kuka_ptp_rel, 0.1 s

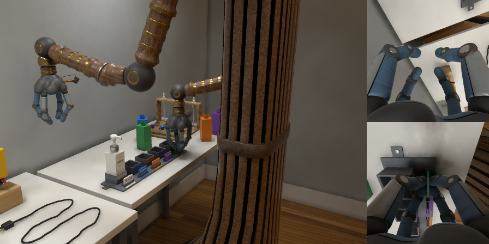R joints -18 -21 -2 96 -1 -75 -116, 330 -147 41, 0 0 -100, -71 70 0, 9, tips 0 -14 178, 14 1 179, 0 15 179, -13 0 179. L joints 30 13 -20 95 5 -107 17, 614 363 281, 0 -1 -100, -91 -43 0, 50, tips 0 35 178, 34 0 179, 0 -35 179, -35 0 179. Torso joints 688. Base. Camera -549 1271 698, 49 -82 -30, -86 -52 0

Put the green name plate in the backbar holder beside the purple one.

R: GRIP(9.6)
R: SET_thumb({thumb_x 0.0, thumb_y -1.1, thumb_z -1.0})
R: SET_index({index_x 2.1, index_y 0.1, index_z 0.1})
R: SET_middle({middle_x 0.2, middle_y 2.1, middle_z 0.0})
R: SET_ring({ring_x -2.1, ring_y 0.0, ring_z 0.0})
L: GRIP(50.7)
